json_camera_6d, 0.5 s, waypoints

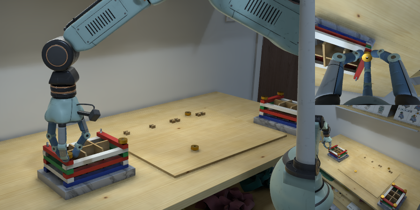R -225 121 1004, -1 96 28, -85 14 -51, 20, tips 0 -19 146, 15 9 146, -15 9 146. Base. Camera 514, 1 -96 -28
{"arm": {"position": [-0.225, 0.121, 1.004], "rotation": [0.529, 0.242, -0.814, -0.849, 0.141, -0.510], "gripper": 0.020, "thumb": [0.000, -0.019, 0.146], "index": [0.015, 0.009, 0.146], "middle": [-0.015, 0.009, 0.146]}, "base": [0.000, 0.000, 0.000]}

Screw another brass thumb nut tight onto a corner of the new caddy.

{"arm": {"position": [-0.224, 0.122, 1.003], "rotation": [-0.586, 0.223, -0.779, -0.810, -0.168, 0.562], "gripper": 0.006, "thumb": [0.000, -0.010, 0.142], "index": [0.006, 0.004, 0.141], "middle": [-0.004, 0.001, 0.140]}, "base": [0.000, 0.000, 0.000]}
